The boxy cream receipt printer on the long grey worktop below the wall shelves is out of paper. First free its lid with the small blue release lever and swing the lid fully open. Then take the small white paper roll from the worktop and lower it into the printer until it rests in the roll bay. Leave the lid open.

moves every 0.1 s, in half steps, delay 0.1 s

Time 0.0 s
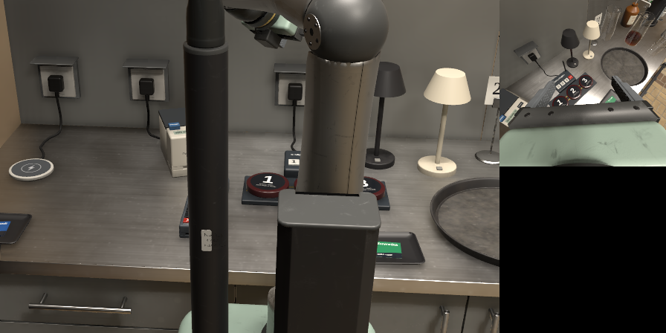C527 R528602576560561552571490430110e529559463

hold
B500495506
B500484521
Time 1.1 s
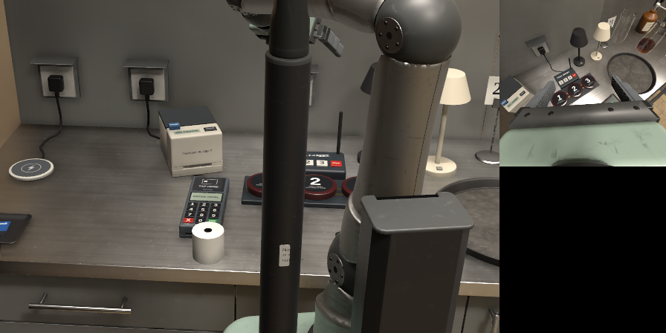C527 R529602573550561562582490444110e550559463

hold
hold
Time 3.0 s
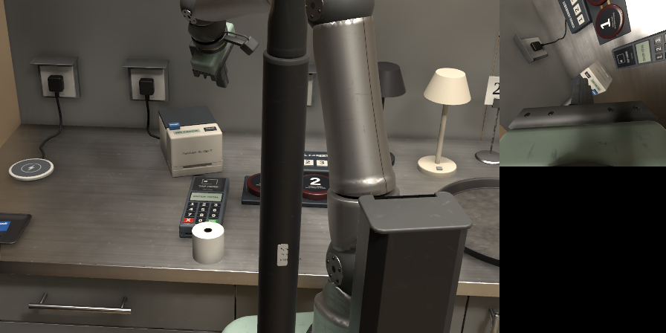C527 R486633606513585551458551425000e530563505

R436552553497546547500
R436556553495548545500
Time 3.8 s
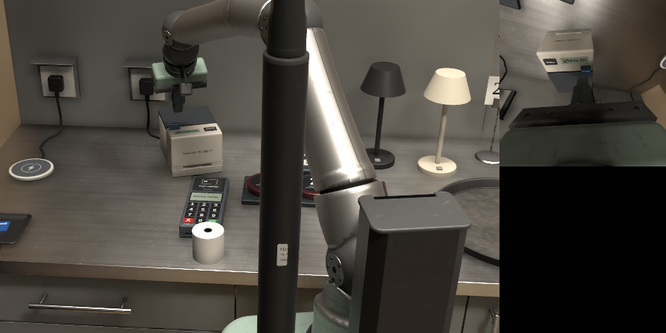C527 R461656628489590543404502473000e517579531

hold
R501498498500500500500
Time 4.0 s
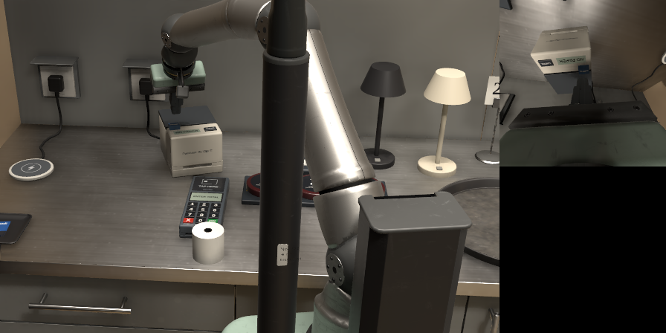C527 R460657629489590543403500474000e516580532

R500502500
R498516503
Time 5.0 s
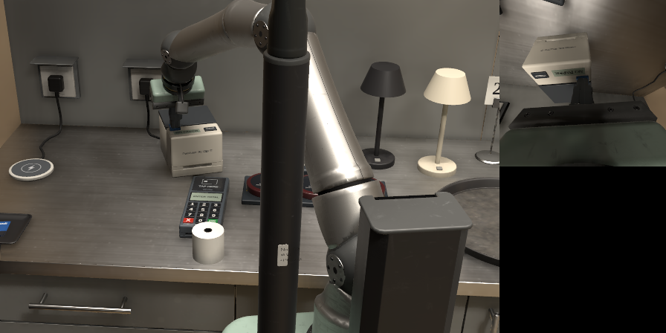C527 R459666628488590543404500473000e514582534

hold
hold
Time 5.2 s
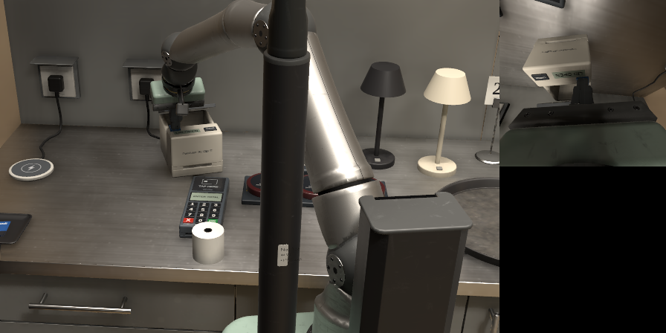C527 R459666628488590543404500473000e514582533

hold
R501494508
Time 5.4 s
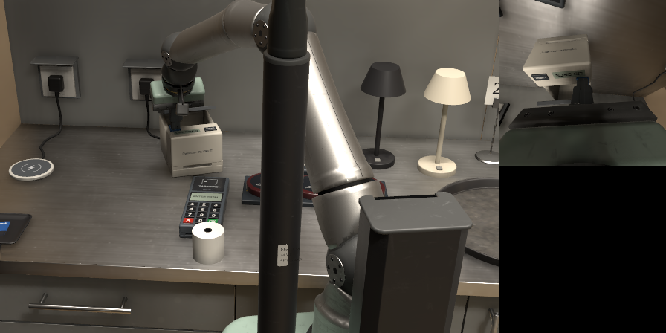C527 R459666628488590543404500473000e514582533

R505484513
R522488518
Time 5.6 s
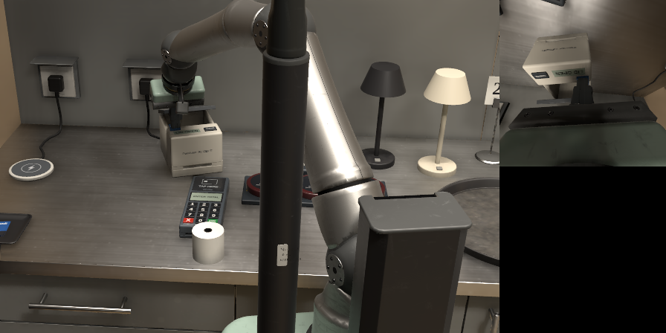C527 R459665629488590543404500473000e515582534

R535500523
R531510532
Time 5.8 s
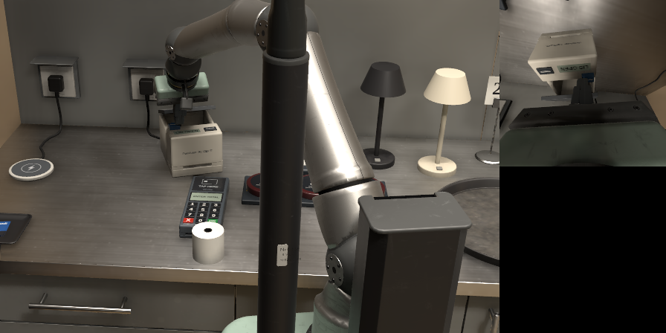C527 R463664631489590543404500473000e516582534

R521510537
R507492535
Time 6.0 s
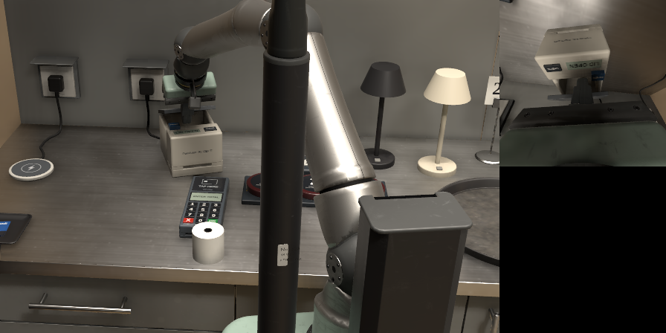C527 R466666636488590543404500473000e518584538

R501470533502500501500
R495460538504500501500
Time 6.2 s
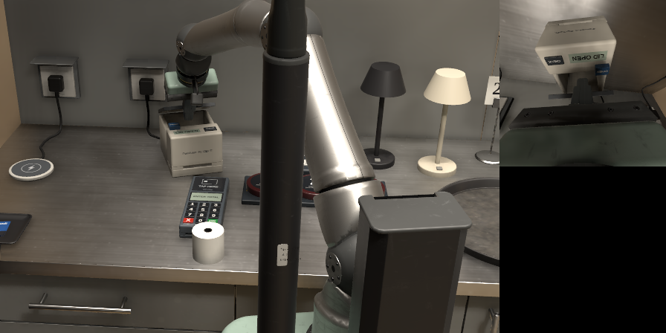C527 R466664638488590543404500473000e518585539

R491460545504500501500
R487460547506500502500
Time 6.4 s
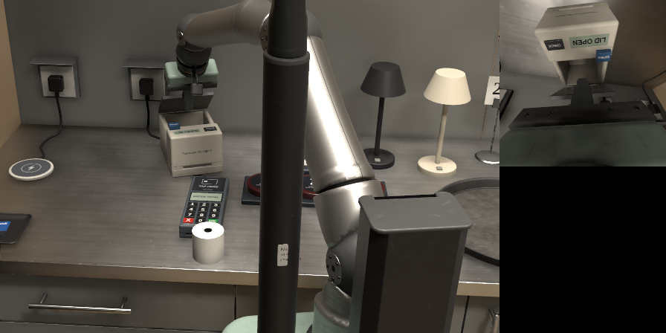C527 R466659643488589544404500473000e518586540

R485466548506500502500
R484476550506500502500
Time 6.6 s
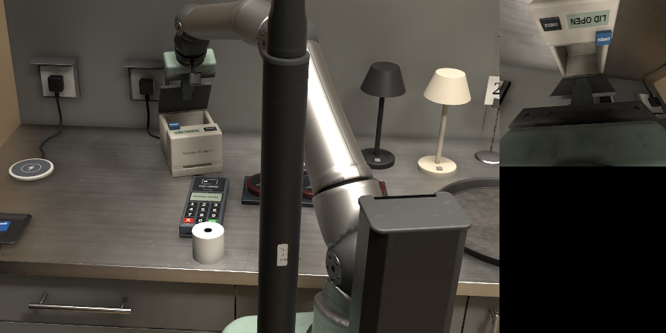C527 R464654650487588546404500473000e516591544

R485484548506500502500
R487492542
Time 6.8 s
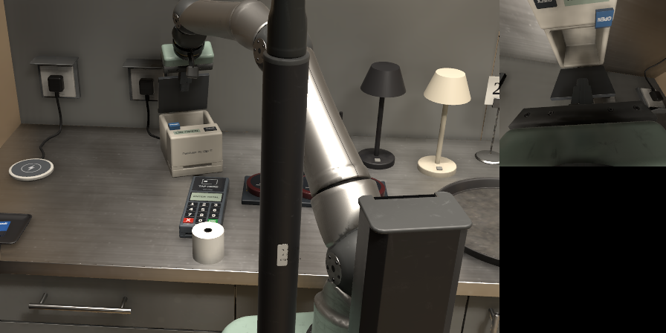C527 R463653654487587548404500473000e515594546

R490498535504500501500
R492502526
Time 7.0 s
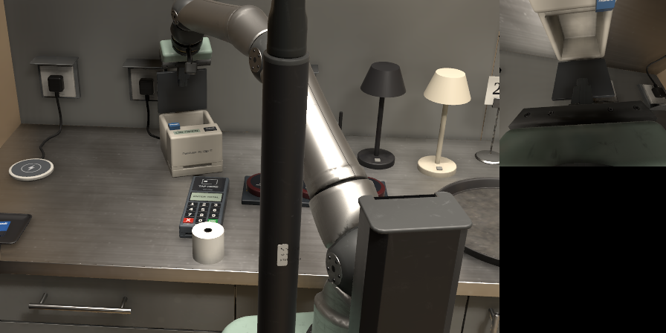C527 R461652658487586549404500473000e513599550

R495502518
R498502510502500501500
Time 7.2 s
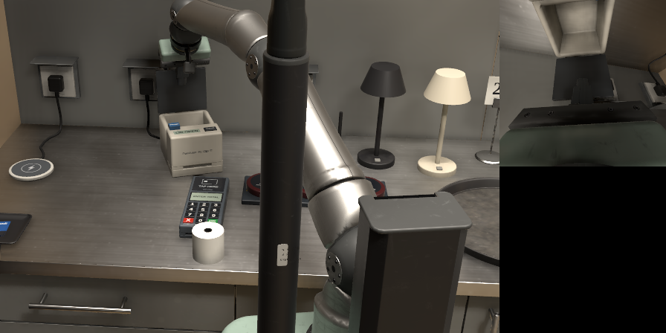C527 R460652661487586550404500473000e511604552

hold
hold
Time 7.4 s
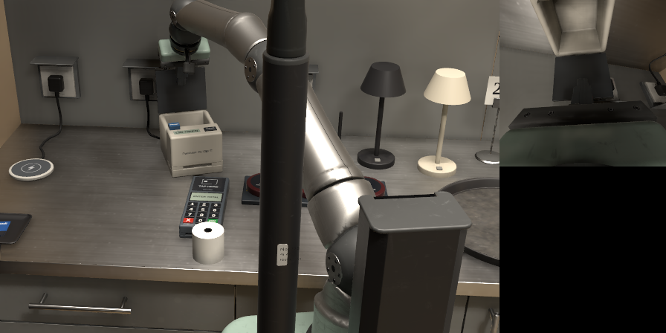C527 R460652661486586550404500473000e511605552

hold
R503492482500498500500
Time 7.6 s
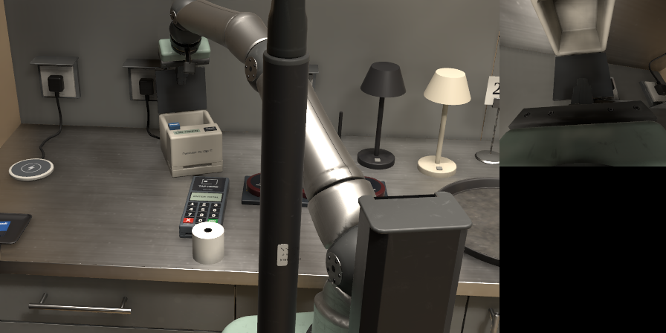C527 R460652661486585550404500473000e511604552

R506484457
R513478429498496499500
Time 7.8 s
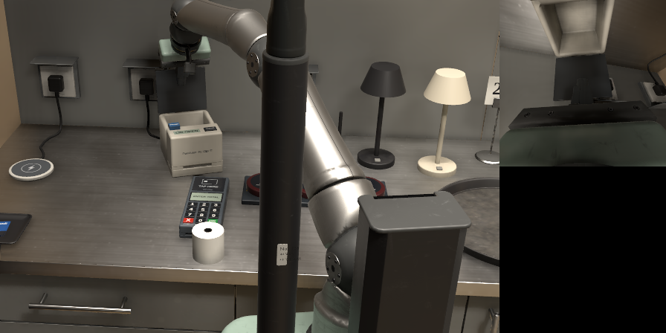C527 R461650657486585550404500472000e513598549

R517480409497494498500
R520486399496494499500
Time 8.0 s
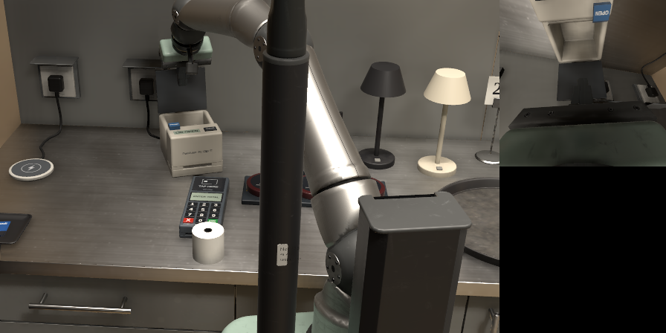C527 R462649650485586549404501471000e515593545

R520494395494492498540
R522504396494492498540
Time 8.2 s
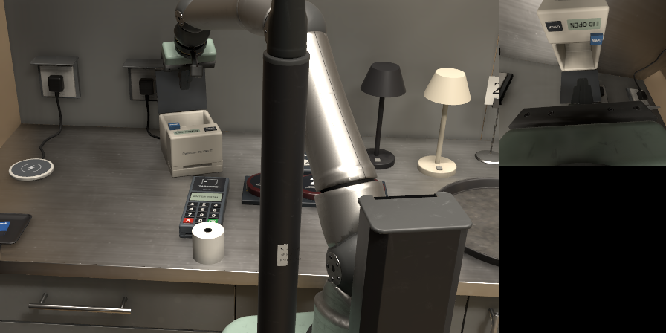C527 R465648638484586548405500468000e519583536

R524508397495492497540
R524512397495492497540
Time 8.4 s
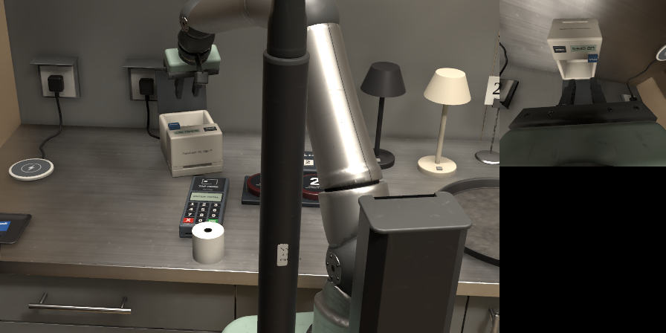C527 R468648624483587546406501465040e524572524

R523512398494494498540
R523512398494494498518
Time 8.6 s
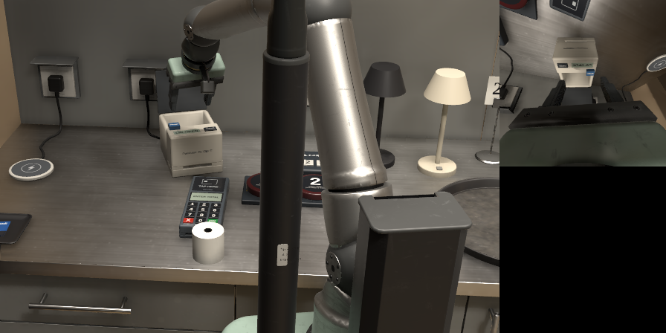C527 R470649615483588544407501463079e526570520

R521512397495492497500
R523512398497492498500
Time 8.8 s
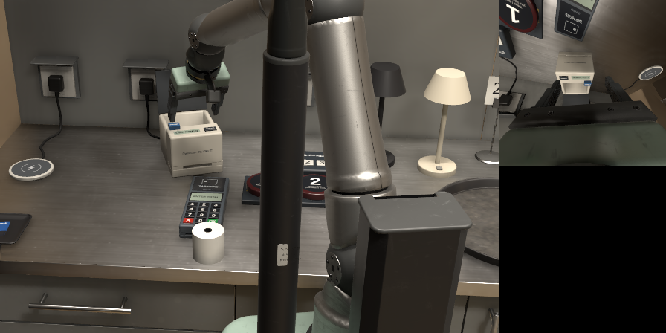C527 R472651604482589543408501460085e529565512

R524512397496494499500
R524512397494494498500
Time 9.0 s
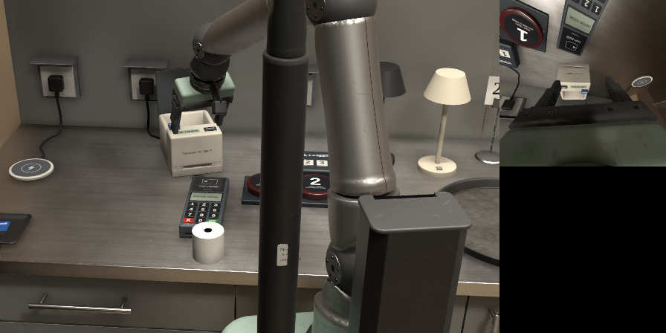C527 R475652592482589541409501458085e532562504

R521512397495494497500
R523512398495494497500
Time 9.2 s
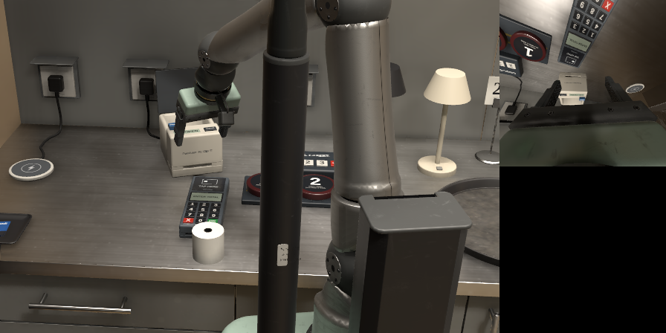C527 R477653581481590539410501456085e535560495

R523512398494492498500
R521512397496492499500
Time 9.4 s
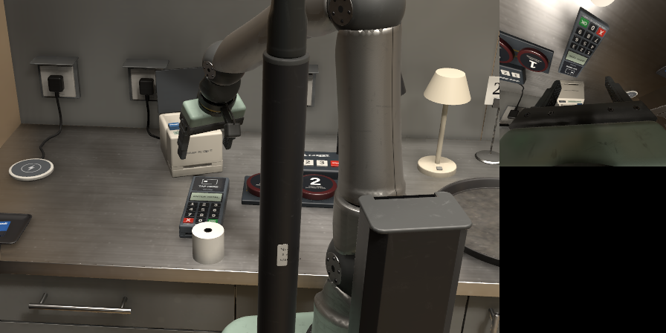C527 R480655569481591538412501453085e538558486

R521512397496492499500
R521516397495492497500
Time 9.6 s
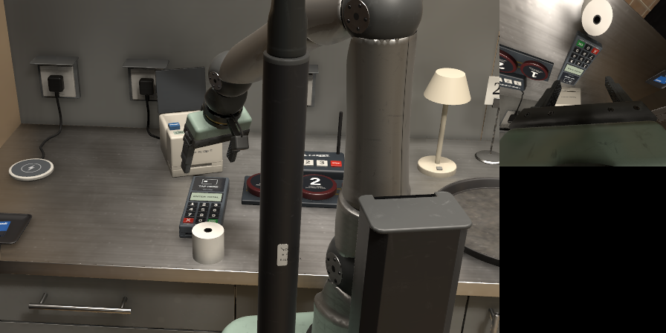C527 R483656555480591536413500450085e544558473

R520524402493490495500
R512540420494490498500
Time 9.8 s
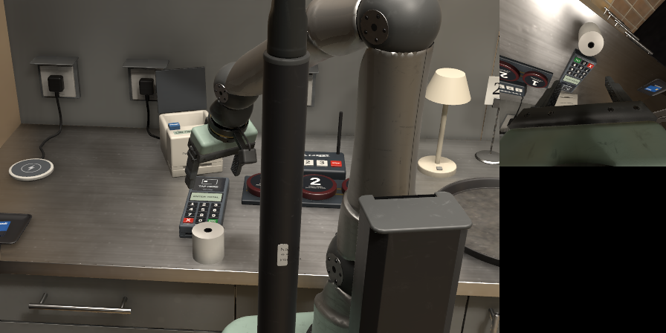C527 R485658547480592534415501448085e546558469

R506554446496494499500
R498556474496496499500
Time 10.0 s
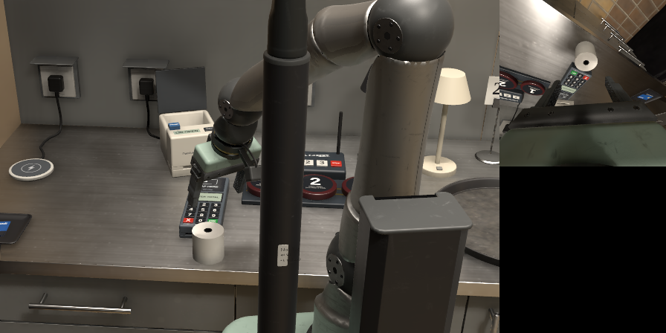C527 R486663539479593532416500445085e548559464

R492548497497496498500
R495528504
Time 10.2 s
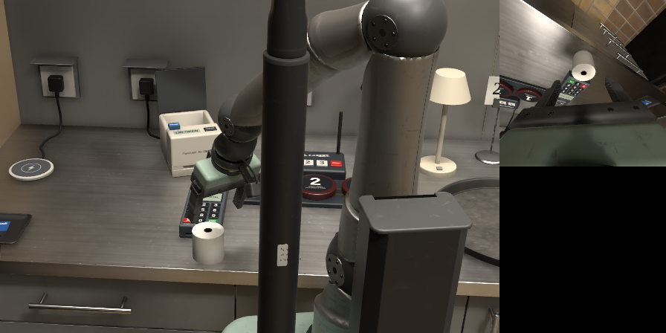C527 R485670537480593530417500444085e545558469

hold
hold
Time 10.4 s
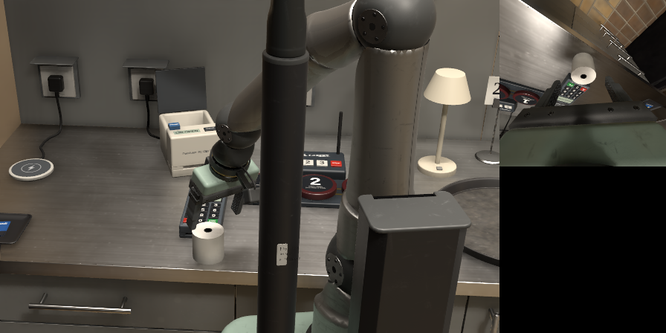C527 R485672537480593530418500443085e545558470

R499500502
R498504503
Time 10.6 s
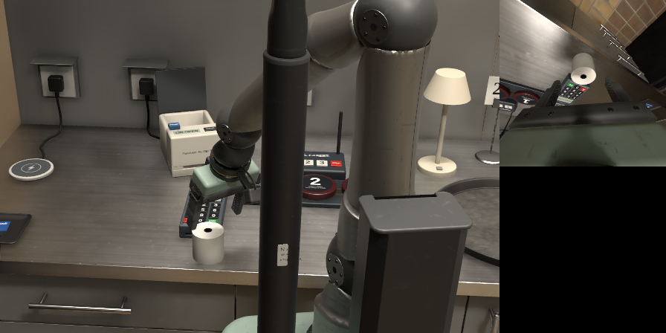C527 R485671537480593530418500443085e545558470

R495520507
R492536511
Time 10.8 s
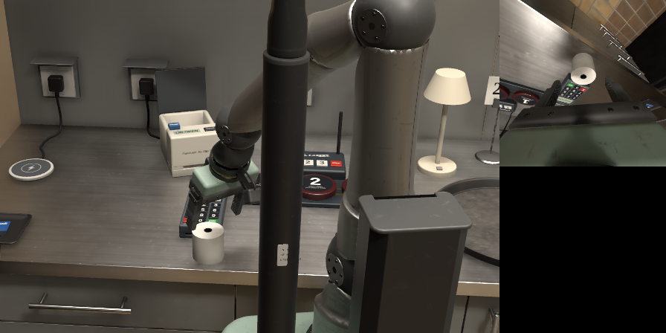C527 R485672537480593530418500443085e544558470

R491544513
R491544513
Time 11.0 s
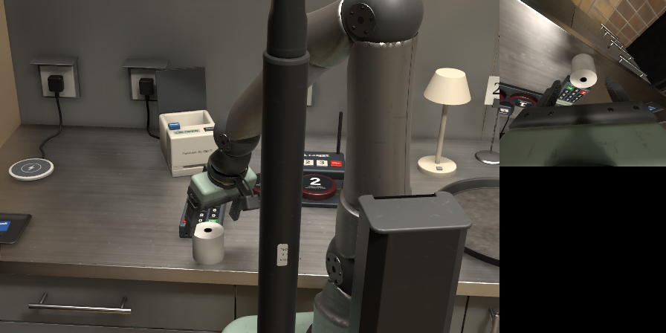C527 R484678539480593530418500443085e540558478

R492538511
R491530509
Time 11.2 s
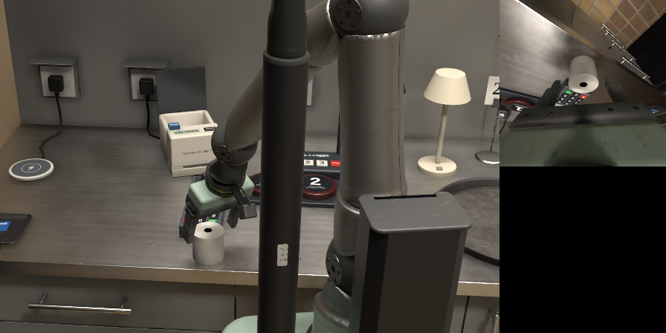C527 R483682540480593530418500443085e539558482

R495518504
hold
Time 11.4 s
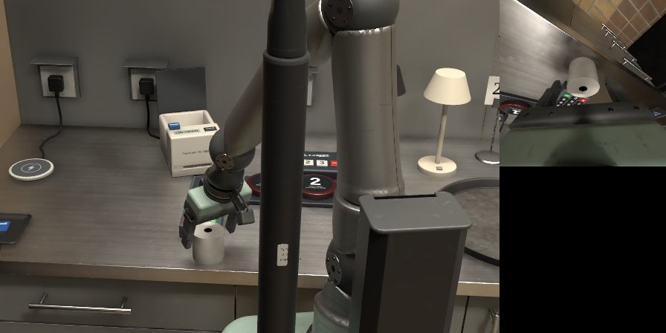C527 R482685541480593530418500443085e536559487

hold
R500500500499500502460
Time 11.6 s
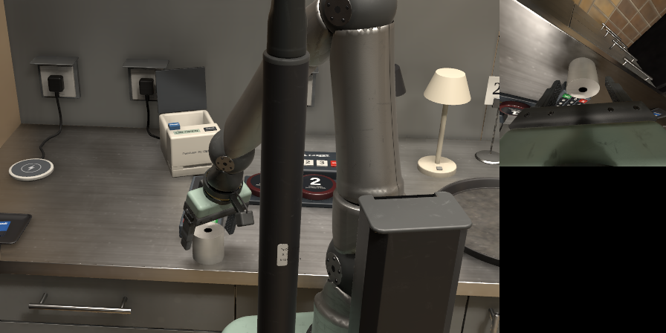C527 R482685541480593530418500443085e536559488

R500500500499500502460
R501500498500500500460
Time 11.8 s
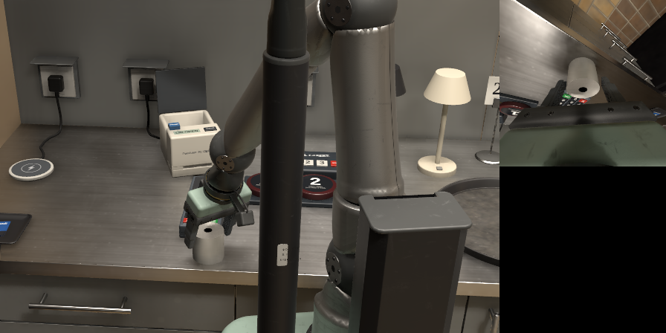C527 R482685541479593529418499443059e536559488

R501500498500500500490
R500500500500500500490
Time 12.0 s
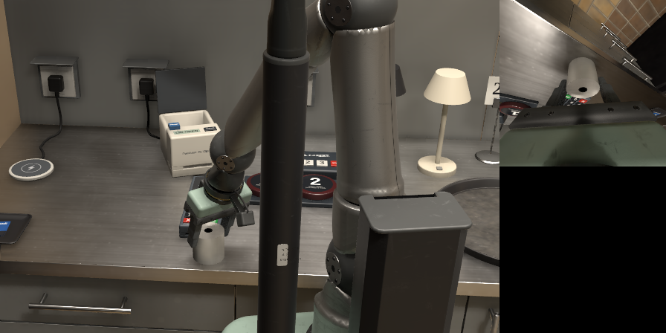C527 R482685541479593529418500443059e536559488

R500500500500500500490
hold
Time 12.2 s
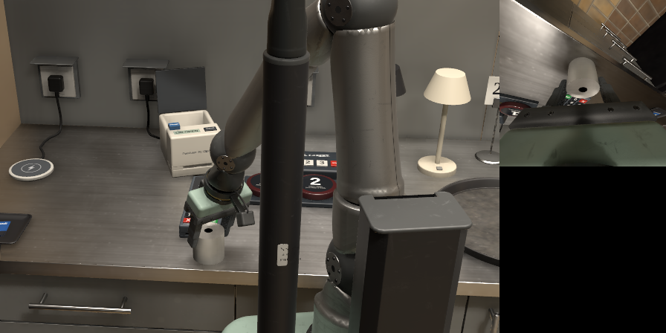C527 R482685541479593529418500443059e536559488

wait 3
R501482506501502498500
R499462512
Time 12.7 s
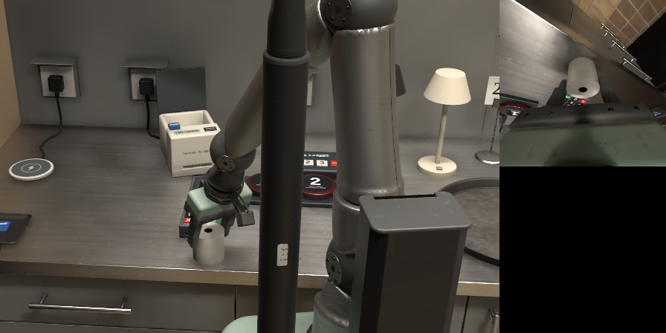C527 R482685541479593529418499443059e536559488

R496442527500504500500
R492430546500508500500
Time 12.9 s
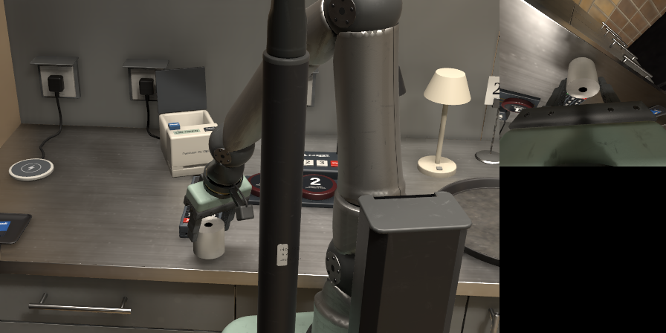C527 R482681542480593530417500444059e538558484

R490424559500508500500
R490424566500508500500
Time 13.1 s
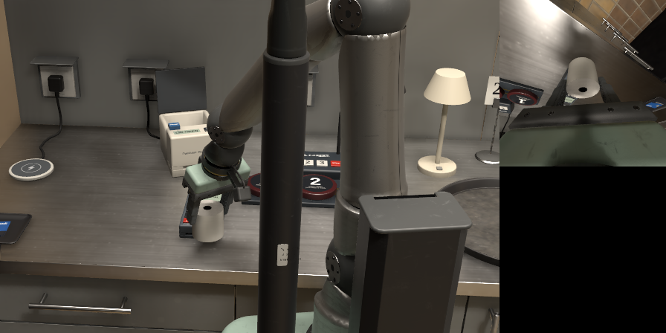C527 R481671549481593530415500447059e540558481

R489434578500510500500
R488446587502510501500
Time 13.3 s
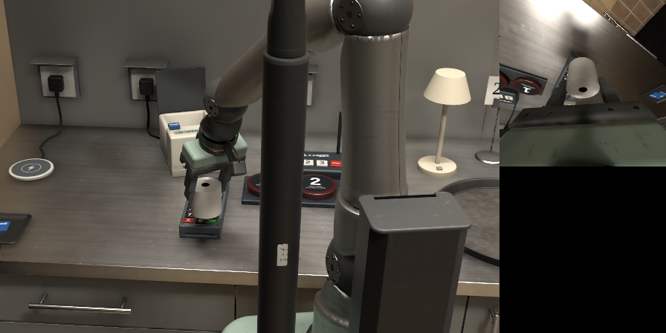C527 R480663556482594531413500450059e539558483

R486460596502508501500
R484470599500508500500
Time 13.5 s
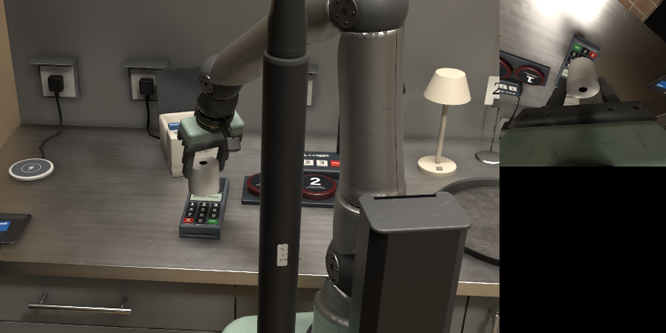C527 R479659564483593531412500453059e539558485

R483480603500510500500
R485486602502510501500
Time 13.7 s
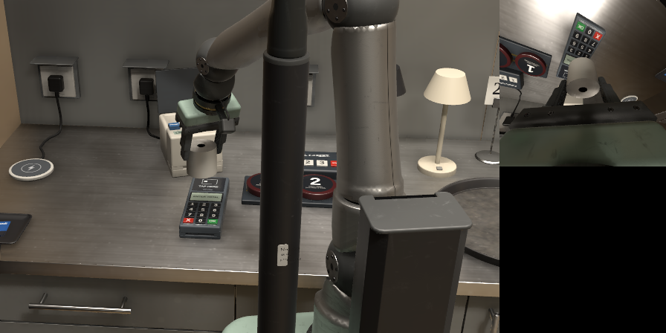C527 R477655578485594531410500456059e535560498

R485488602502508501500
R485488602502508501500
